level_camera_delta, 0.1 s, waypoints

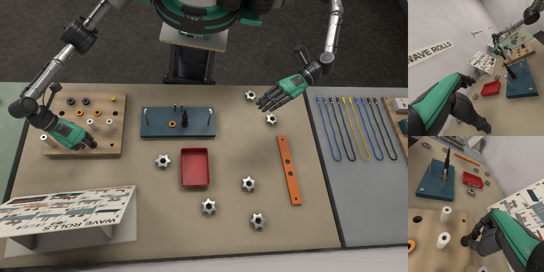R -348 827 334, 6 99 12, 89 0 -46, 6, tips 15 30 124, 17 59 126, 6 44 71, -10 41 64, -21 39 57. L 299 709 453, -42 87 -27, 73 50 46, 96, tips 15 12 123, 21 -106 124, 4 -106 125, -13 -107 122, -28 -104 102. Base. Camera 924, 9 91 40, 100 -9 0

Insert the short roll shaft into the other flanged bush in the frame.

R500499500500500500494t502519494i502480492m500500496r500500496l500500497 L500499500500499500500t500500500 B500500500
